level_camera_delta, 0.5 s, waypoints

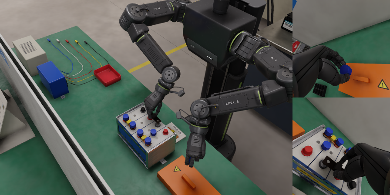R 33 895 789, 0 100 0, -80 0 -61, 8, tips 13 24 104, 13 54 105, 5 36 55, -8 33 50, -18 33 45. L 159 858 541, 0 100 0, 22 0 98, 21, tips 13 -22 104, 20 -56 106, 5 -55 106, -8 -36 47, -18 -35 42. Base. Camera 1055, 0 71 71, 100 0 0

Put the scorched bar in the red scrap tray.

R446476589500500500492t501514496i502486495m500501498r500501498l500501499 L500500500500500500485t501490497i499506499m500505499r500500500l500500500 B500500500
